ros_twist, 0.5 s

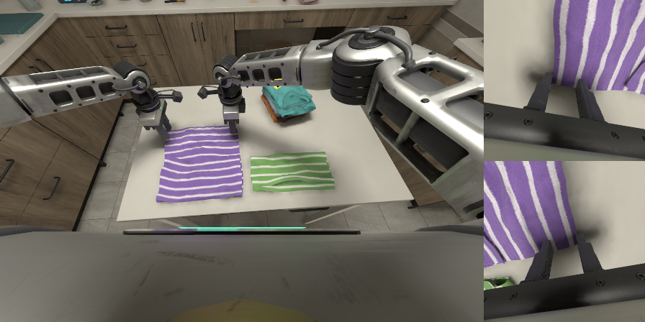R 498 34 869, 0 0 -100, 100 5 0, 36. L 474 271 869, 0 0 -100, -100 -6 0, 36. Base. Head 0 62. Camera 104 0 1333, 47 0 -88, 0 -100 0

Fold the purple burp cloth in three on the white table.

right_twist: {linear: {x: -0.002, y: 0.000, z: -0.029}, angular: {x: 0.00, y: 0.00, z: 0.00}}
right_gripper: {position: 0.036}
left_twist: {linear: {x: -0.008, y: 0.000, z: -0.029}, angular: {x: 0.00, y: 0.00, z: 0.00}}
left_gripper: {position: 0.036}
cmd_vel: {linear: {x: 0.000, y: 0.000}, angular: {z: 0.000}}
head: {pan: 0.00, tilt: 0.00}
